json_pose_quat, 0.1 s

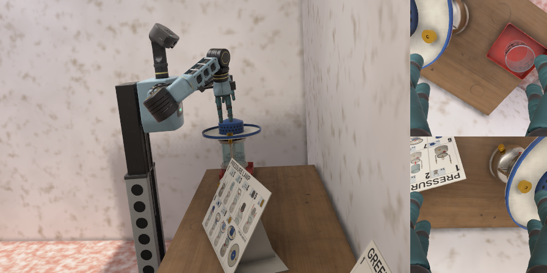R 327 -274 1189, 2 19 -98, -5 98 19, 112, tips 18 -66 131, 19 66 131, -19 66 131, -19 -66 131. L 330 169 1190, -1 -20 -98, -41 90 -18, 112, tips 19 66 131, 19 -66 131, -19 -66 131, -19 66 131. Base. Camera 342 -1699 1414, -7 97 -21, 99 5 -9
{"right": {"position": [0.327, -0.274, 1.189], "rotation": [0.014, -0.025, 0.995, 0.095], "gripper": 0.112, "thumb": [0.018, -0.066, 0.131], "index": [0.019, 0.066, 0.131], "middle": [-0.019, 0.066, 0.131], "ring": [-0.019, -0.066, 0.131]}, "left": {"position": [0.330, 0.169, 1.190], "rotation": [0.025, 0.208, -0.973, 0.096], "gripper": 0.112, "thumb": [0.019, 0.066, 0.131], "index": [0.019, -0.066, 0.131], "middle": [-0.019, -0.066, 0.131], "ring": [-0.019, 0.066, 0.131]}, "base": [0.000, 0.000, 0.000]}

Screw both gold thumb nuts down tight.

{"right": {"position": [0.324, -0.301, 1.200], "rotation": [0.012, -0.025, 0.996, 0.090]}, "left": {"position": [0.325, 0.198, 1.201], "rotation": [0.027, 0.210, -0.973, 0.089], "thumb": [0.019, 0.065, 0.131], "index": [0.019, -0.066, 0.132], "middle": [-0.019, -0.066, 0.132]}}
